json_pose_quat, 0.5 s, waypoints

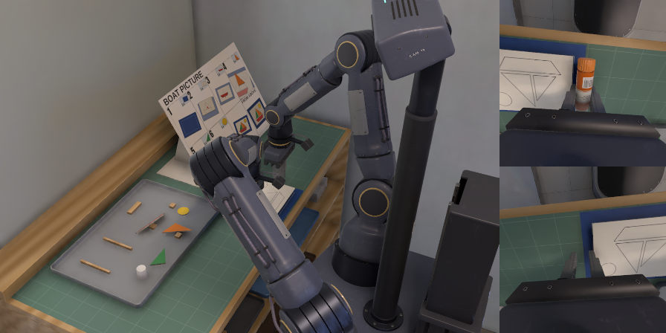R 384 -345 27, 0 -1 -100, 0 100 -1, 23. L 385 -143 27, -1 1 -100, 0 100 1, 22. Base. Camera -156 877 1053, 37 -71 -60, -89 -45 -1
{"right": {"position": [0.384, -0.345, 0.027], "rotation": [0.002, -0.002, -1.000, 0.005], "gripper": 0.023}, "left": {"position": [0.385, -0.143, 0.027], "rotation": [0.003, 0.002, -1.000, -0.007], "gripper": 0.022}, "base": [0.000, 0.000, 0.000]}

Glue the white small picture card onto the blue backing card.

{"right": {"position": [0.386, -0.342, 0.016], "rotation": [0.003, -0.002, -1.000, 0.001], "gripper": 0.024}, "left": {"position": [0.386, -0.146, 0.017], "rotation": [0.001, 0.001, -1.000, -0.001], "gripper": 0.000}}
